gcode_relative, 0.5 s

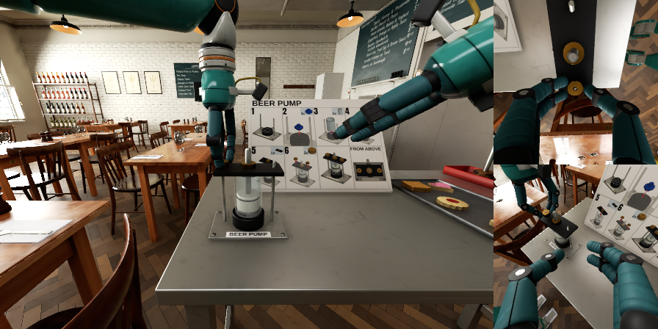R 461 -152 1057, 59 54 -60, 68 -73 0, 33, tips 0 -26 145, 12 24 146, -12 25 147. L 534 46 996, -1 0 -100, -100 9 1, 24, tips 0 21 145, 12 -19 146, -12 -20 146. Base. Head 0 17. Camera 202 0 1085, 96 0 -29, 0 -100 0

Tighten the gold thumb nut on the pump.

T2 G91 G1 X0.1 Y-0.8 Z4.7 A0.4 B-0.2 C63.7 S26.1
T2 M100 (index) 0.0 -1.2 0.0
T2 M100 (middle) 0.0 -1.0 0.0
